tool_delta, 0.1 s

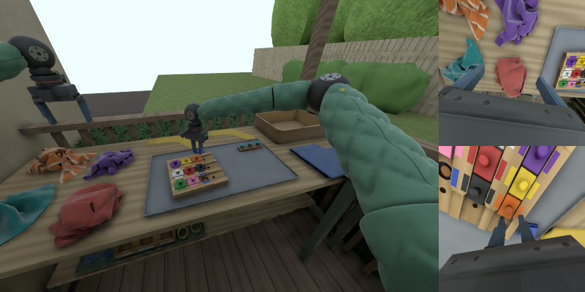R -114 433 644, 0 100 -1, -91 0 42, 27. L -551 207 512, 0 100 0, 99 0 16, 110. Camera 1314, 0 53 85, 100 0 0

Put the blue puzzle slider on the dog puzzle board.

R468514500500499518500 L500500500500500500500
